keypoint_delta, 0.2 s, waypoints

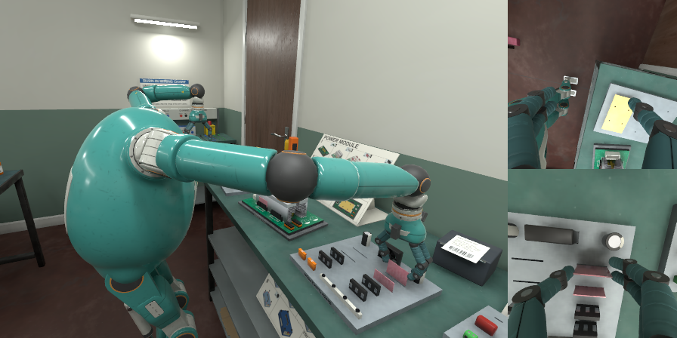R 381 421 534, 13 99 5, 54 -3 -84, 51, tips 0 -35 146, 12 32 147, -12 35 146. L -274 262 1269, -1 100 0, 83 1 55, 105, tips 0 62 145, 12 -61 147, -12 -61 147. Base. Camera 482, 1 31 95, 100 -2 0

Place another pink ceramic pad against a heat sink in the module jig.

R497477508507500486491501512t500504500i500499500m500495500 L500500500504500503496500498t500500500i500500500m500500500
